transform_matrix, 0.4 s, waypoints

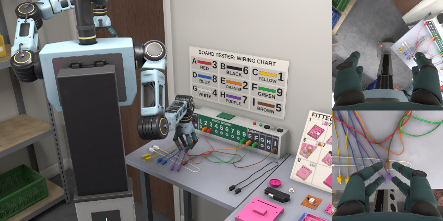R 174 -357 86, 0 0 -100, -73 -68 0, 18, tips 19 -17 131, 19 17 131, -19 17 131, -19 -17 131. L 411 -30 530, 0 0 -100, 0 -100 0, 112, tips 19 66 131, 19 -66 131, -19 -66 131, -19 66 131. Base. Camera -1314 -152 936, 91 -8 -40, -11 -99 -5
right matrix: 0.683 -0.730 0.000 0.174 -0.730 -0.683 -0.002 -0.357 0.001 0.001 -1.000 0.086; gripper: 0.018; thumb: 0.019 -0.017 0.131; index: 0.019 0.017 0.131; middle: -0.019 0.017 0.131; ring: -0.019 -0.017 0.131
left matrix: 1.000 0.000 -0.003 0.411 0.000 -1.000 0.002 -0.030 -0.003 -0.002 -1.000 0.530; gripper: 0.112; thumb: 0.019 0.066 0.131; index: 0.019 -0.066 0.131; middle: -0.019 -0.066 0.131; ring: -0.019 0.066 0.131
base: 0.000 0.000 0.000

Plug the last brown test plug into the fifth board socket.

right matrix: 0.639 -0.769 -0.002 0.172 -0.769 -0.639 0.008 -0.352 -0.007 -0.004 -1.000 0.082; thumb: 0.019 -0.018 0.131
left matrix: 1.000 0.000 -0.002 0.410 0.000 -1.000 0.002 -0.031 -0.002 -0.002 -1.000 0.530
